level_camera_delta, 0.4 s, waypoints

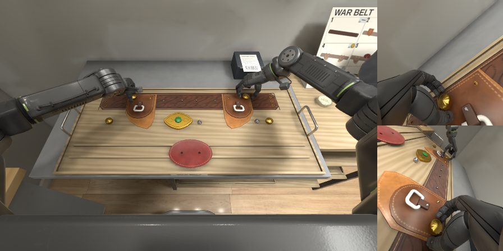R 239 517 469, 0 100 -3, -96 1 27, 38, tips 13 14 105, 20 64 105, 5 64 105, -8 34 55, -18 32 49. L -232 517 466, 0 100 5, 13 5 -99, 38, tips 13 -14 105, 20 -65 105, 5 -64 105, -8 -34 55, -18 -33 50. Base. Head 0 58. Camera 552, 0 85 53, 100 0 0

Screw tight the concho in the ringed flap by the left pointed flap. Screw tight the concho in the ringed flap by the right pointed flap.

R499503500504459501487t500507500i500494500m500494500r500500500l500501501 L500503501495459499485t500493500i500508500m500508500r500500500l500500500 B500500500
